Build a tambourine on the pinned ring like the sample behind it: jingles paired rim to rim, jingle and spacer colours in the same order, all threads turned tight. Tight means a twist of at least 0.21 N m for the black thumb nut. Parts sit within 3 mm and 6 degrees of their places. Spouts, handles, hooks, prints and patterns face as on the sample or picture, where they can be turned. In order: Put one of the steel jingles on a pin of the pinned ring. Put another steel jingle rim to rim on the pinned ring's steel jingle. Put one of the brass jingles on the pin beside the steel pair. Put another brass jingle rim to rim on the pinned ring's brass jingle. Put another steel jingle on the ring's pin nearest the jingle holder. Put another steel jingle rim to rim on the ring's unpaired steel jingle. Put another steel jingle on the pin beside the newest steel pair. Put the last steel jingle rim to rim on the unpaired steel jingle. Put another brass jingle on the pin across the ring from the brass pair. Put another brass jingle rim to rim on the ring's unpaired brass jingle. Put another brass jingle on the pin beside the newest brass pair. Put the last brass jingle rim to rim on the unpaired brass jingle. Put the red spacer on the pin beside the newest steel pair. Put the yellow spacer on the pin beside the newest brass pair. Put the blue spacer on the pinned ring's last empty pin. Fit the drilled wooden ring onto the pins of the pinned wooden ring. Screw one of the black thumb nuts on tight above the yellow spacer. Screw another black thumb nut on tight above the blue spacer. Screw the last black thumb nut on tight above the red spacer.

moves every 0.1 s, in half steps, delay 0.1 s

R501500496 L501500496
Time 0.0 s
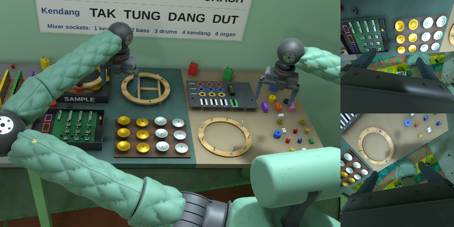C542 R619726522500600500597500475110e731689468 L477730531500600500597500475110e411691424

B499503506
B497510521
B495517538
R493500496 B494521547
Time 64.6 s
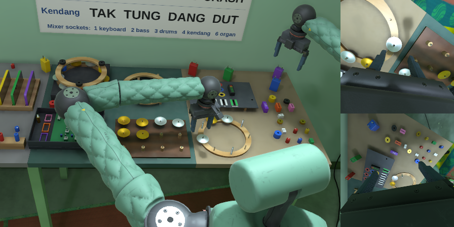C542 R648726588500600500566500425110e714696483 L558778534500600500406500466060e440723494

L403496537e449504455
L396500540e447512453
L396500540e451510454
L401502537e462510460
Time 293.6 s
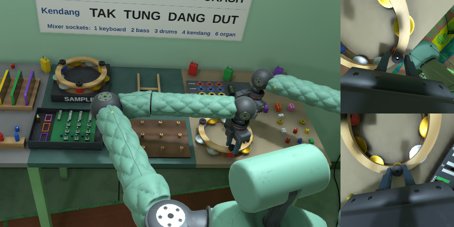C542 R608784555483598487438500579029e718716486 L592785514500600500553500415039e467739510

L500502498500402500500
L500500498500438500500
L500502498500476500500
hold
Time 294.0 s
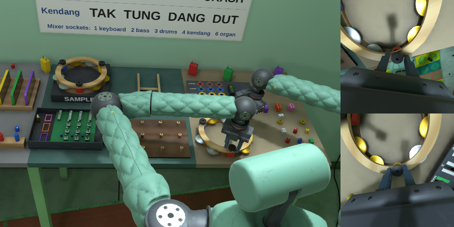C542 R608784555483598487438500579029e718716486 L592785514500600500590500457039e467739510

L499500498500500500461
L499500498
hold
hold
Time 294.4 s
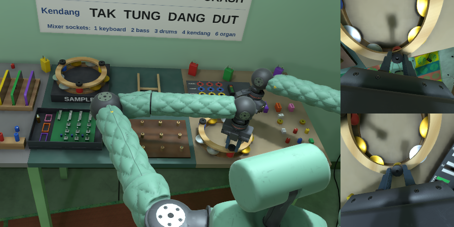C542 R608784555483598487438500579029e718716486 L592785514500600500591500458028e467739510

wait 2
L500502498500540500500
L500502498500580500500e504502501
L500502498500598500500
L500502498500600500500
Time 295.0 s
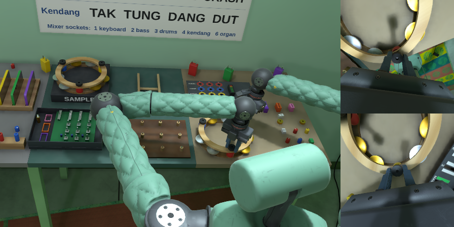C542 R608784555483598487438500579029e718716486 L592785514500600500576500435028e467739510

L499502498500600500500e504504501
L500502498500600500500
L500502498500600500500
L500502498500600500500e500500502
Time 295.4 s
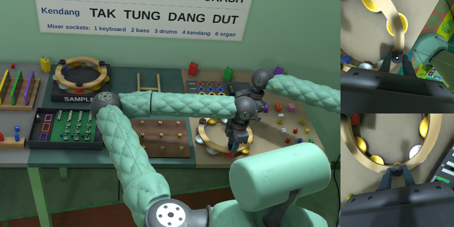C542 R608784555483598487438500579029e717716486 L592785514500600500514500401028e467739510

L500502498500598500500
L500502498500600500500
L500502500500600500500e500504500
L499502498500596500500
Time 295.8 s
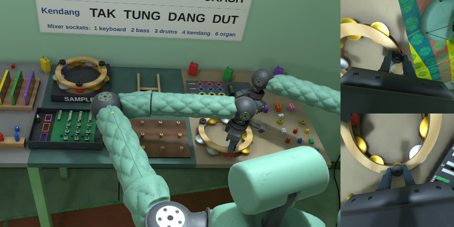C542 R608784555483598488438500579029e718717486 L592785514500600500446500416028e467740510

L499502498500578500500
L500502498498562500500
L502502500500552500500
L500502500500550500500
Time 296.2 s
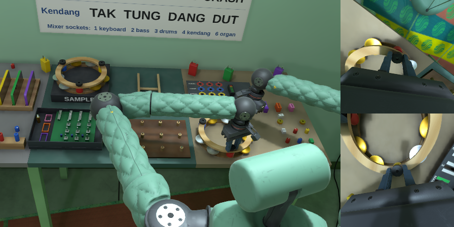C542 R608784555483598488438500579029e717716486 L591785514500600500408500460028e467740510

L500502498500548500500e504500501
L500502498500548500500
L500502498500550500500
L500502500500550500500
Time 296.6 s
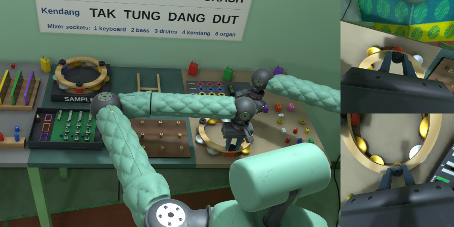C542 R608784555483598488438500579029e718715486 L592785514500600501400500495028e467739510

L500502500500550500500
L500502500500548500500
R500500498500500500500 L500500498500490500500
hold
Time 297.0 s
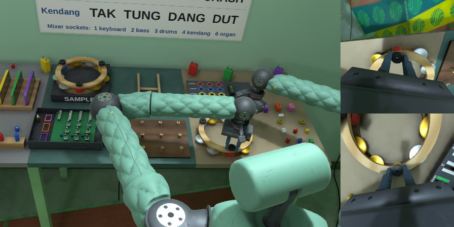C542 R608784555483598488439500579029e718716486 L591785514500600500404500529028e466740510

hold
hold
hold
L499500498500504500500
L499500498500510500500
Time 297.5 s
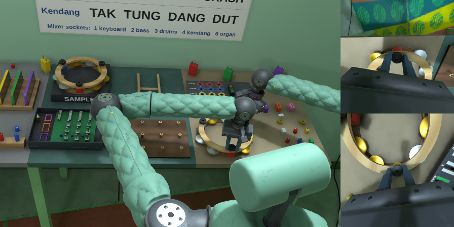C542 R608784555483598488438500579029e718716486 L592785514500600500402500517028e467740510

L500500498500510500500
hold
hold
hold
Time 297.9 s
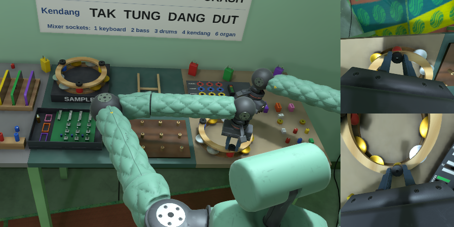C542 R609784555483598488439500579029e718716486 L591785514500600500402500521028e466741510

R499500498500500500512 L500500498500502500513
hold
hold
hold
hold
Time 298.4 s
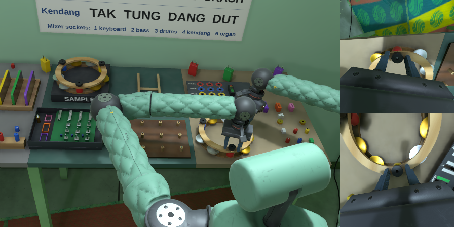C542 R608784555483598487439500579041e718716486 L592785514500600500402500522041e467740510

hold
R500486498 L499488498
R502470499500500500518 L499474498500502500518
R507456496 L495458497
R518450492 L489452493500500500500e492470498
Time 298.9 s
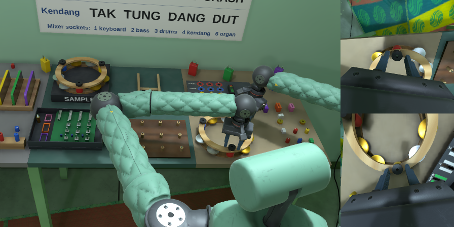C542 R609780555483598487439500579052e718714485 L591781514500600500403500523042e467739510

R540440489 L476438488
R559432485 L465428484
R565430484 L459426482
R557442482 L463438483
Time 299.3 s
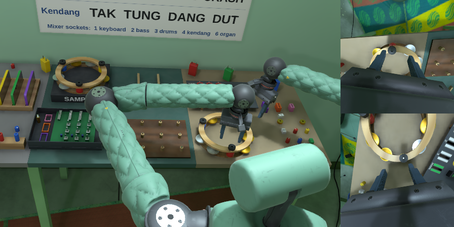C542 R618767553483598488439500579059e724710480 L586767512500600500403500522059e462732508

R543458490e521480478 L472454487
R528474494e511486488 L481472492
R511488496e500496500 L491488494
R503498497 L497498497
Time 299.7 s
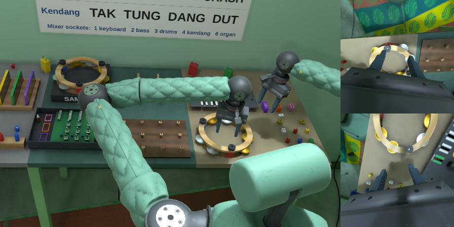C542 R626758551483598488439499579059e730705474 L581759510500600500402500522059e457727505

hold
hold
hold
hold
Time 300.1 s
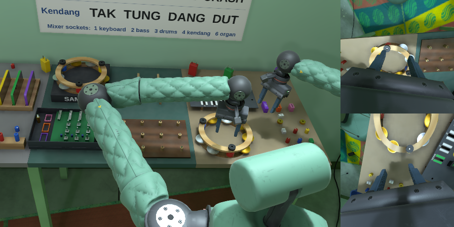C542 R626758551483598487439500579059e730705474 L580758510500600500403500522059e457726505

hold
hold
hold
hold
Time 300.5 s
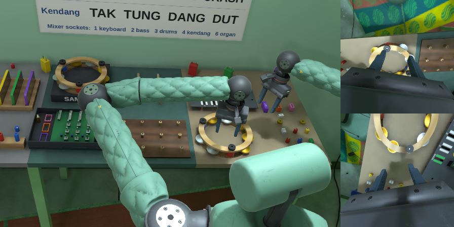C542 R626758551483598487439500579059e730705474 L580758509500600500403500522059e457726505

done
